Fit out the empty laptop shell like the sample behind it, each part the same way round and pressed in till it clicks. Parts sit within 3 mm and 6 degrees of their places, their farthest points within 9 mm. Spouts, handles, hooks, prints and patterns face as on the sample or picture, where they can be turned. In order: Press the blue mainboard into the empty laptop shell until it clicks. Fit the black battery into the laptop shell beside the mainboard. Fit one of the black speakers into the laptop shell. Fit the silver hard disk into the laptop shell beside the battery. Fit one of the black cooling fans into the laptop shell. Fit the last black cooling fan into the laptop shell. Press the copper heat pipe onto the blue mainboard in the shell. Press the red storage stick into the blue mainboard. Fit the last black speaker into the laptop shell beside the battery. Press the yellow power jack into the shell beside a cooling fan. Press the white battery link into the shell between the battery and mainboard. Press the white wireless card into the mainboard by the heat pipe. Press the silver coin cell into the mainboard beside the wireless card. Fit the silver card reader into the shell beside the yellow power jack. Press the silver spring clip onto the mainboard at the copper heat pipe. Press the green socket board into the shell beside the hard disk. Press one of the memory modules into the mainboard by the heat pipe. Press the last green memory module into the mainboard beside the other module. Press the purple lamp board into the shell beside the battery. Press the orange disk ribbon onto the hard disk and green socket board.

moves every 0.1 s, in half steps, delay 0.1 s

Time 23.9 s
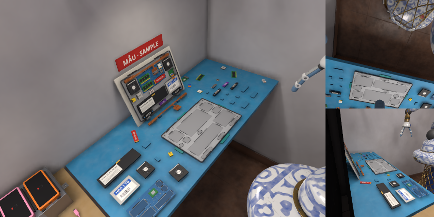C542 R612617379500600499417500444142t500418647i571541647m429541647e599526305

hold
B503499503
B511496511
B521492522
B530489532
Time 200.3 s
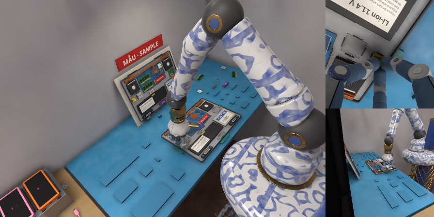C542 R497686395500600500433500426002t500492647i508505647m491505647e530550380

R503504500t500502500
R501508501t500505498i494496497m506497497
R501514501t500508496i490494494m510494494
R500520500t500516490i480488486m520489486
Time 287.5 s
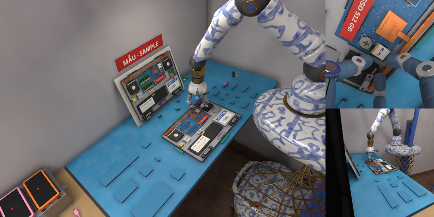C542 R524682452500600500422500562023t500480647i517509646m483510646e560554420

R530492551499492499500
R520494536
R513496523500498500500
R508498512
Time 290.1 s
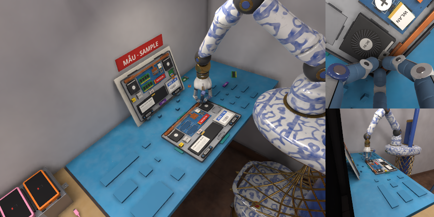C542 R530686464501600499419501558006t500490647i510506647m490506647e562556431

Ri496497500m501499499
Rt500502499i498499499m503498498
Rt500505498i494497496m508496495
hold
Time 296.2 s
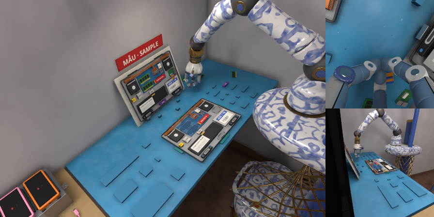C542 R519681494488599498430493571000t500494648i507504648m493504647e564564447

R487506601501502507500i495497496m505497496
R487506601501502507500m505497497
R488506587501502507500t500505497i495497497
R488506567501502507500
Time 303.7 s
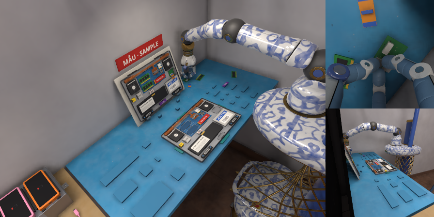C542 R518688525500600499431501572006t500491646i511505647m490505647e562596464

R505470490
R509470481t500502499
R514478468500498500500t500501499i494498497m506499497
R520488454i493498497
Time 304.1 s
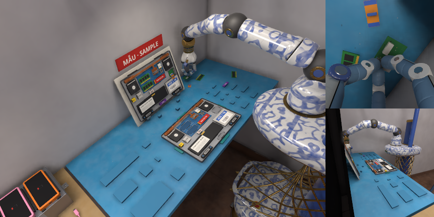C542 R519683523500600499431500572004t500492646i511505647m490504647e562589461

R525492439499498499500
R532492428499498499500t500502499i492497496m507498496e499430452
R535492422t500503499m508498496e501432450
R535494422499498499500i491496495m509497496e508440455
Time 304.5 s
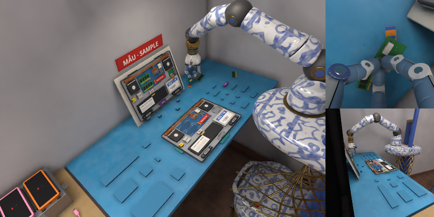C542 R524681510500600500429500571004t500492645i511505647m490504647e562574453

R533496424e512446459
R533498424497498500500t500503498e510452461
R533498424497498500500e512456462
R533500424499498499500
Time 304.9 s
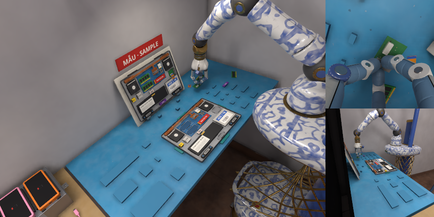C542 R532680493500600499428500570004t500492646i511504647m490504647e564561443

R533500424
R533502424499498499500t500503499i492497496m508498496
R533504424i491497495
R533506424499498499500
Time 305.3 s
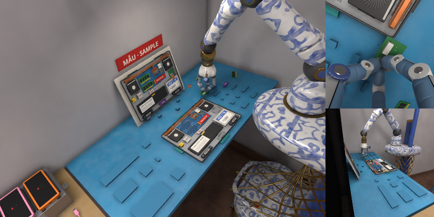C542 R539680477500600499427501569004t500492645i511504647m490504647e567553435

R533508424499498499500t500503498
R532510425497498500500
R528512436497496500500t500502499i493498497m506499497
R522514450
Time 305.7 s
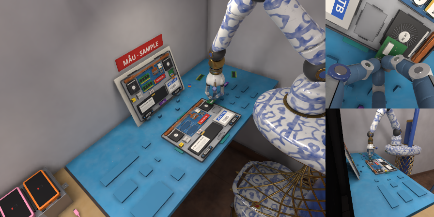C542 R546681460500600499426501567004t500492645i511505647m490504647e570547429

R514514465
R510510478499500499500
R506506489
hold
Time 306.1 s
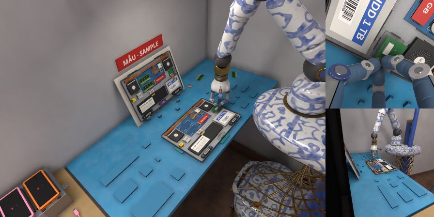C542 R550684451501600498425502566004t500492646i511505647m490504647e571547428

hold
hold
hold
R500506500501498504500
R501512499504498507500
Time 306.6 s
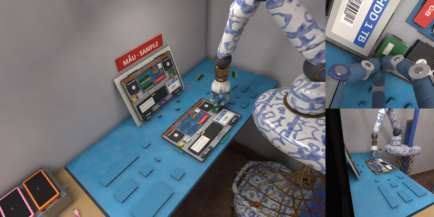C542 R550685451501600498425502566004t500492646i511505647m490504647e570547428

R503510497
R501508499500500503500
R499506499
R500504500t500501499
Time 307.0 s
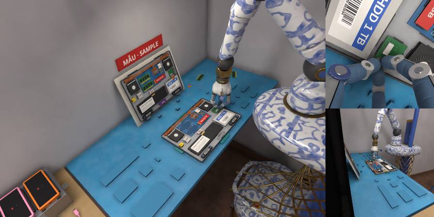C542 R550687451497600499425499566004t500492646i511505647m490504647e571547431

R500500500t500499500i496499498m504500498
R500496500t500495501i500501499m500502499
R500494500t500492501i503503499m497504499
R500494500500502500500t500496501i501502499m499503500
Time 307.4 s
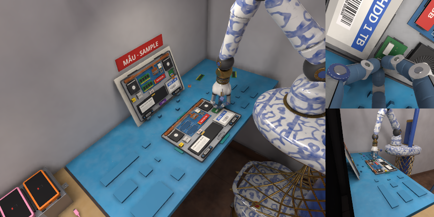C542 R550687451497600499425498566005t500491646i511505647m490504647e571547432

R494496500501508499500t500494500i505504500m495504500
R487498498501514499500t500496500i504503500
R485500495500518497500
R485500495500520497500
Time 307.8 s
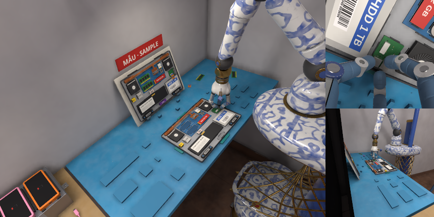C542 R549686450498600500428498570017t500483646i515508646m486508646e570547429

R485500495500520497500
R485500495499518499500
R486502497499516499500
R487502498500514497500
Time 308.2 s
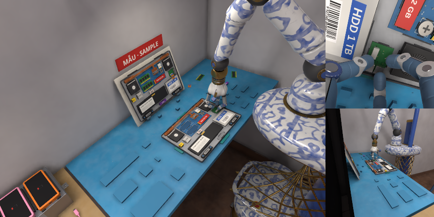C542 R546686449500600500439500580020t500482646i516509646m484509646e567549425

R493506498501510499500
R499510499500504500500
R501512501
R501516501m500500501
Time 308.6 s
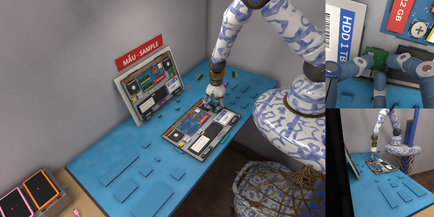C542 R544687449501600500446501584020t500482646i516509646m485509646e565550423

R500522500t500502500i497498499m501499500
R500526500t500505498i493496497m505496498
R500526500t500504499
R499524501
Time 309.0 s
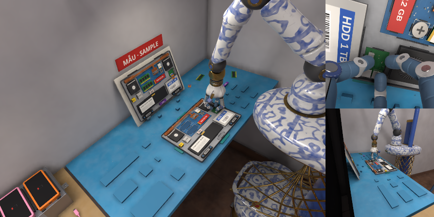C542 R544688449501600499446501584017t500484645i513508645m486510644e564551424

R495512507i499499499
R495502507
R497494506t500499502i502501501m498501501
R498488504t500496502i506504503m495503503
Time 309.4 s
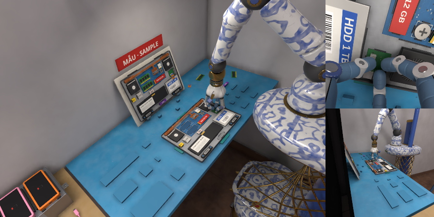C542 R544688448501600498446502584009t500485644i510505643m490506643e564551424

R499488501t500493502i508505503m493505503
R500494500m494504502
R500498500
hold
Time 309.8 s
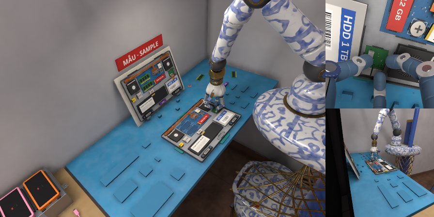C542 R544687449501600499445501584022t500480646i516509646m484510646e565550423

hold
R500494500
R500488503t500497500i503502500m497501500
R499486511500496500500t500492500i508504500m492504500
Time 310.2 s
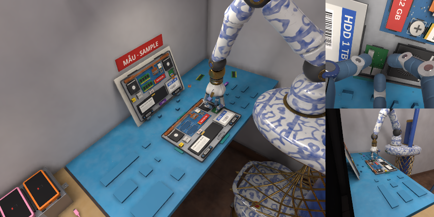C542 R544686449501600499445501584026t500479647i518510646m482511646e566549423

R496486525500494500500t500489500i510506500m490506500
R494488546500492500500
R493492566500488500500
R489492586500486500500e495518539
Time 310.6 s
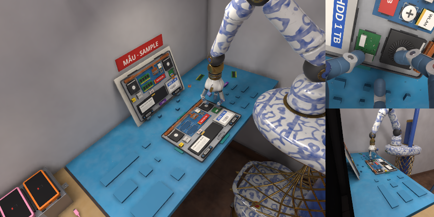C542 R543683457501600499441501581047t500468647i527516646m473516646e567549424

R486492600500486500500e494524544
R487494604500486500500
R488496606501486501500
R487496607501486501500
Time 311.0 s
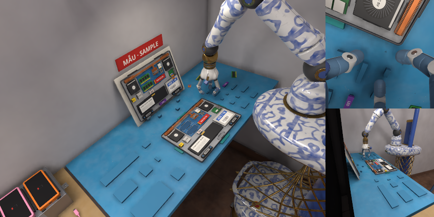C542 R540681478501600499433502574049t500467647i528516646m472517646e566554434

R485498606501486501500
R485502606501488501500
R487504607501488501500
R485506606501486501500
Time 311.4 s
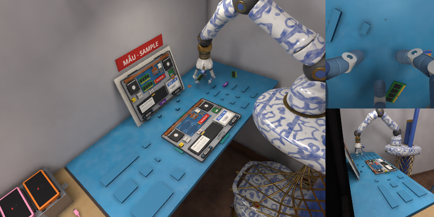C542 R537681501500600499426501567049t500467647i528516646m472517646e566563448

R487508601503486500500
R488508587503486500500
R490506569501486501500
R494506546501490501500
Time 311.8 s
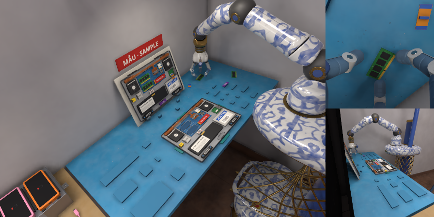C542 R534683522501600499419501558049t500467647i528516646m472517646e567577460

R496506531501494501500
hold
hold
R500500500
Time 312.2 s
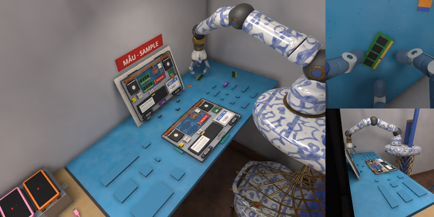C542 R533684528500600499417501555049t500467647i528516646m472517646e568583465

hold
hold
R499510499
R499518499
R500524500
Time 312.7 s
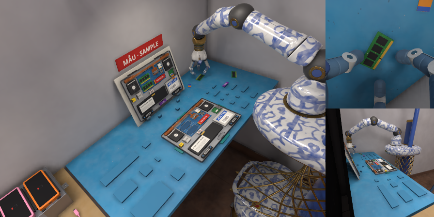C542 R533685528500600499417500555049t500467647i528516646m472517646e568584465

R501524501
R500522500
R500518500
R500510500
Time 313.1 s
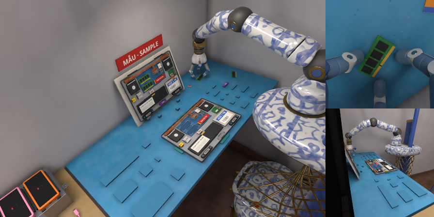C542 R533690528500600499417501555049t500467647i528516646m472517646e568587466

R500504500
R500502500
Rt500503500i498499500m502499500
Rt500509500i493496500m506496500
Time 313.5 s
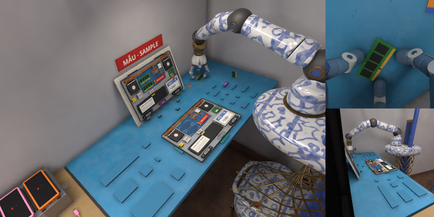C542 R533692528500600499417500555049t500467647i528516646m472517646e567588466

Rt500512500i490494500m510494500
Rt500512500i490494500m510494500
Rt500501500i500499500m503498500
Rt500503498i497497498m502498498
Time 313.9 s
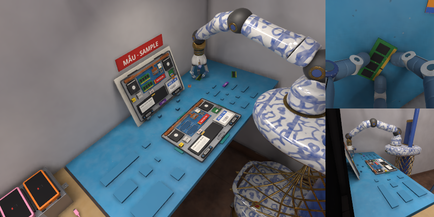C542 R533691528500600499417500555032t500477648i521513647m479513647e567588466

Rt500504497i495496497m504496497
Ri495496497
hold
hold
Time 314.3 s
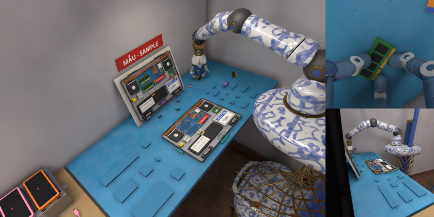C542 R533691528500600499417500555028t500478646i518512645m481512645e567588466

R500498500
R500496500
R500490500m501498499
R501484499
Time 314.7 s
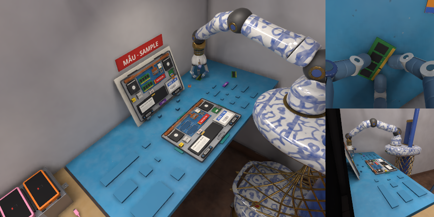C542 R533691528500600499417501555027t500478646i517511645m482511645e567588466

R500480494500492500500
R496474487500484500500
R494470478500476500500
R493470471500468500500
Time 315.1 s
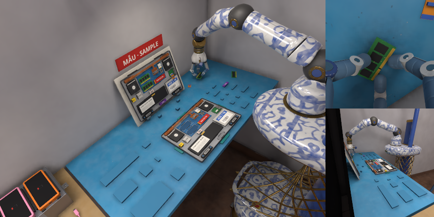C542 R533686526500600499412500548027t500478646i517511645m482511645e568584465

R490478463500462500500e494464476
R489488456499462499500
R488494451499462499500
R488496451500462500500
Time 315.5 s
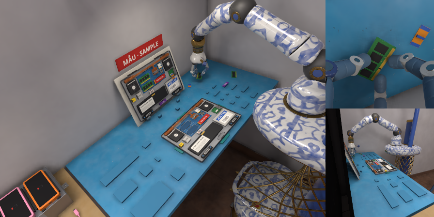C542 R530682517500600499402500522027t500478646i517511645m482511645e567576460

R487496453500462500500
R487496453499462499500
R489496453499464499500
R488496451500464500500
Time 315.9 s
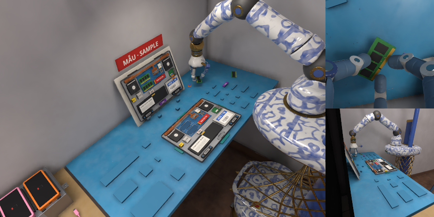C542 R528681507500600499400500493026t500478646i517511644m482511645e567570456

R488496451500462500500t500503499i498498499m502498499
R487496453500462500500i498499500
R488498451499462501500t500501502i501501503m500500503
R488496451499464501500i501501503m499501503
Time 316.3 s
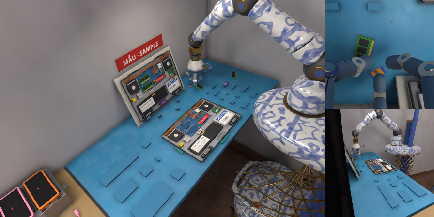C542 R525681496500600500406500465020t500482644i515509644m484509644e567565452

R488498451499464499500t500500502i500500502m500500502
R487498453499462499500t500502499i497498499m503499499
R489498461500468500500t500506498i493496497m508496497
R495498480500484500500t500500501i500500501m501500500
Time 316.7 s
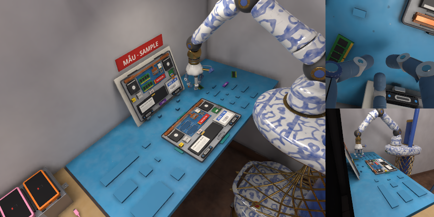C542 R522680486500600499420500440019t500483646i515509646m484509646e567562448

Rt500498501i502501501
hold
Rt500496500i504502500m496502501
R504500507500502500500t500492500i508504500m492504500
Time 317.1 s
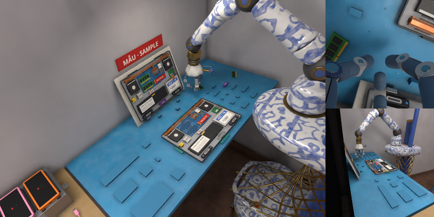C542 R522680484500600499422500437019t500482647i515509646m485509646e567561447

R505502517500504500500t500487500i512507500m488507500
R509506530500506500500t500489500m489506500
R514508542500510500500t500493500
R517510552500510500500
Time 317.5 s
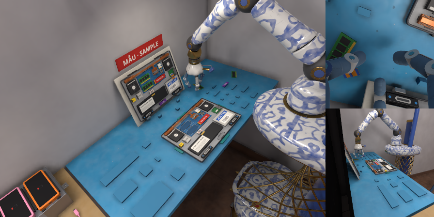C542 R523681489500600499420500440045t500469647i526515646m474515646e568562449

R520510558500510500500
R517510552500510500500
R514506542500510500500
R509504527
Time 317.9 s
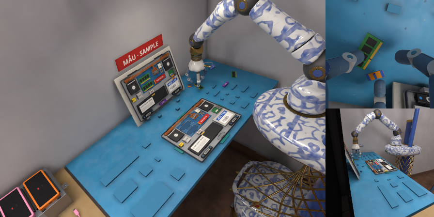C542 R527683500500600499416500446049t500468647i528516646m472516646e569567456

R505504517503504500500
hold
hold
R500500500
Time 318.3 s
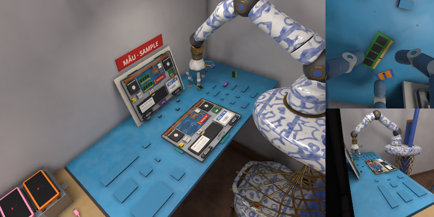C542 R528684504500600500414500449049t500468647i528516646m472516646e570569458

hold
R500502500
R500510500
R500520500
R500526500
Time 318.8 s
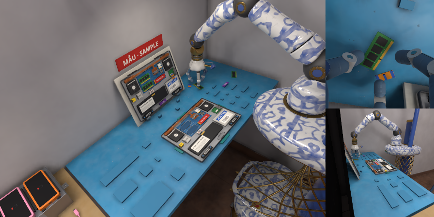C542 R528686504500600500414500449049t500468647i528516646m472516646e569569458

R500526500499500501500
R501522499
R501516501
R501508501
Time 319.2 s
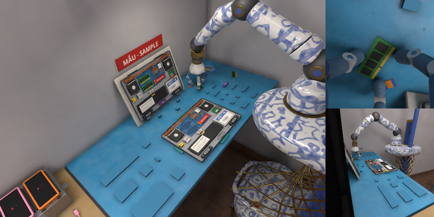C542 R528691504500600499414499449049t500468647i528516646m472516646e568573459

R500504500
hold
Rt500504500i498499500m503499500
Rt500509500i493496500m507496500
Rt500512500i490494500m510494500
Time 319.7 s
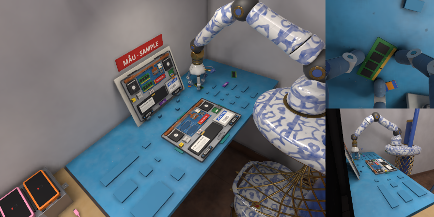C542 R528691504500600499414500449046t500469647i527516646m473516646e568573460

Rt500511500i490494500m510494500
Rt500500499i499499500m504497500
Rt500499499i502500499m505496499
Rt500506498i496496498m504496498
Rt500510498i491494497m508495497
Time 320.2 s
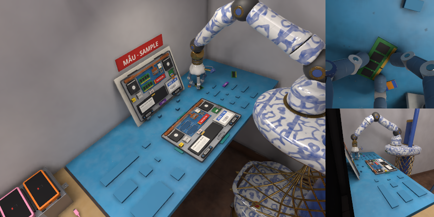C542 R528691504500600499414500449033t500474647i521512647m480512647e568573460

Rm507495496
Rm506495497
Rt500506498
Ri497495498
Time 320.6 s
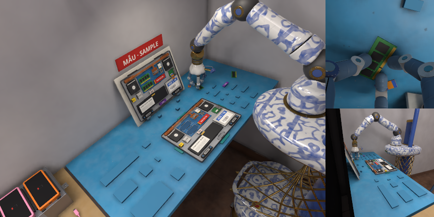C542 R528691504500600499414500449024t500479646i515512646m485512645e568573460

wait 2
R501502499
R501498499
R500492500
R500486500
R500480500
R501474499
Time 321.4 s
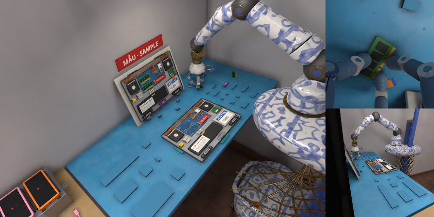C542 R528690504500600499414500449023t500478647i514511645m486511645e569572459

R499470493500492500500
R495470483500484500500
R493480471499474499500
R490490463499466499500
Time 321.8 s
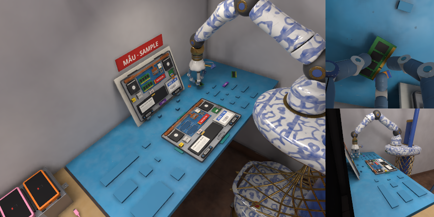C542 R528684502500600499417499444023t500478647i514511645m486511645e570568457

R485494451500462500500
R484494441500460500500
R483494437500462500500
R483496437497462500500
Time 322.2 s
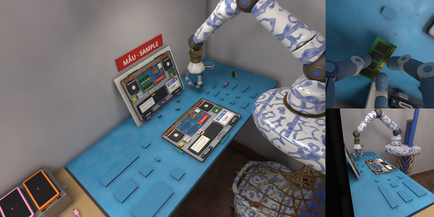C542 R525682491500600499436499423023t500478647i514511645m486511645e570563454

R482496438497462500500
R483496440500462500500
R484496438500462500500e491486473
R483498437497462500500
